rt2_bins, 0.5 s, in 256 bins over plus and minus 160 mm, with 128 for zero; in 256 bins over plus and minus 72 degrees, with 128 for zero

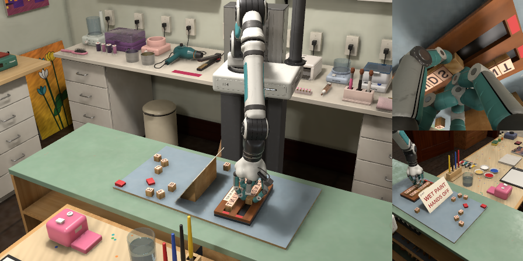R 616 176 48, 0 -8 -100, -10 -99 8, 18, tips 0 -26 148, -14 4 118, 7 10 148, -7 10 147, 20 7 91. Base. Camera 1795 497 927, -82 -34 -46, -37 93 -4

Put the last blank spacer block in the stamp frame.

0 128 128 128 128 128 128 216 128 119 130 128 128 128 132 132 130 124 133 130 128 128 128 128 128 128
